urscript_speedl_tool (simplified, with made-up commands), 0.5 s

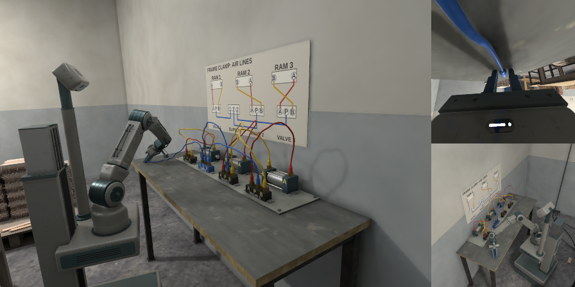R -485 414 1595, -66 70 26, -37 0 -93, 24. Base. Camera 429, -1 20 98, 100 4 0

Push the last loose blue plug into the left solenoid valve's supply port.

speedl(in_tool([0.001, -0.001, -0.001, 0.00, -0.01, 0.00]), a=5)
rq_move(255)
set_base([0.000, 0.000, 0.000])
